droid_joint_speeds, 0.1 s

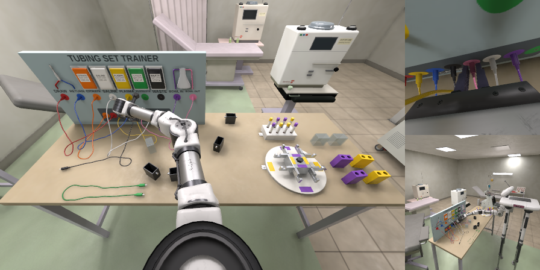R joints -4 85 -92 57 -132 67 71, 949 358 84, 67 1 -74, 1 -100 -1, 17. Torso joints 682. Base. Head 0 45. Camera 252 0 626, 71 0 -71, 0 -100 0

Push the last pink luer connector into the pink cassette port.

[-0.01, 0.00, 0.00, -0.01, 0.00, 0.00, 0.00, 0.71, 0.000, -0.003, -0.001, 0.00, 0.00, 0.00]
